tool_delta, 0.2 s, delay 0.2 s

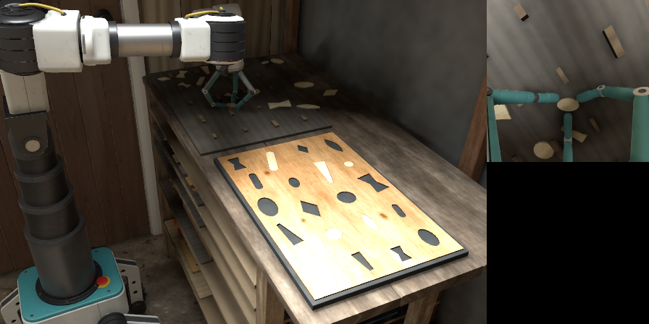R -34 728 1367, 3 100 -2, -77 4 64, 35, tips 0 -24 167, 21 12 167, -21 12 167. Base. Camera 716, 0 56 83, 100 0 0

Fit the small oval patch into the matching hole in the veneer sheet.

R500499501500500500487t500508500i494496500m506497500
